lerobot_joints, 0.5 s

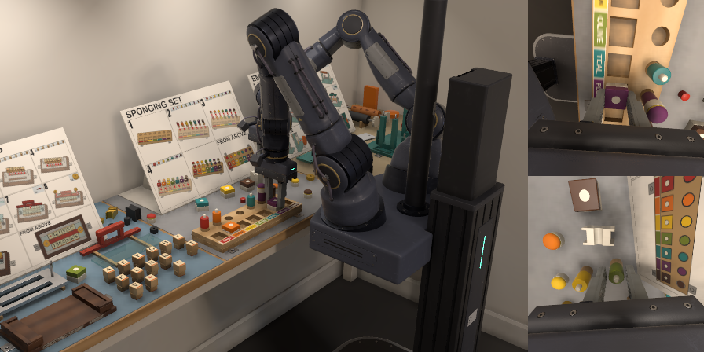R joints -15 53 12 88 -36 54 -37, 491 -16 42, 0 0 -100, 100 -8 0, 29. L joints -2 23 11 136 -46 34 -37, 299 165 47, 0 0 -100, 100 0 0, 31. Torso joints 485. Base. Camera -778 1435 840, 61 -69 -40, -75 -66 1
{"right_j1.pos": -15.3, "right_j2.pos": 53.4, "right_j3.pos": 12.1, "right_j4.pos": 87.8, "right_j5.pos": -35.8, "right_j6.pos": 54.0, "right_j7.pos": -36.8, "right_grip.pos": 26, "left_j1.pos": -1.8, "left_j2.pos": 23.2, "left_j3.pos": 10.5, "left_j4.pos": 136.4, "left_j5.pos": -46.0, "left_j6.pos": 34.1, "left_j7.pos": -36.6, "left_grip.pos": 28, "t1.pos": 485.4, "forward.pos": 0.0, "left.pos": 0.0, "turn_left.pos": 0.0}

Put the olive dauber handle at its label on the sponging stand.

{"right_j1.pos": -15.3, "right_j2.pos": 53.5, "right_j3.pos": 12.0, "right_j4.pos": 87.7, "right_j5.pos": -35.8, "right_j6.pos": 53.9, "right_j7.pos": -36.8, "right_grip.pos": 0, "left_j1.pos": -2.3, "left_j2.pos": 25.2, "left_j3.pos": 9.0, "left_j4.pos": 136.7, "left_j5.pos": -48.6, "left_j6.pos": 32.1, "left_j7.pos": -34.5, "left_grip.pos": 42, "t1.pos": 485.3, "forward.pos": 0.0, "left.pos": 0.1, "turn_left.pos": 0.0}
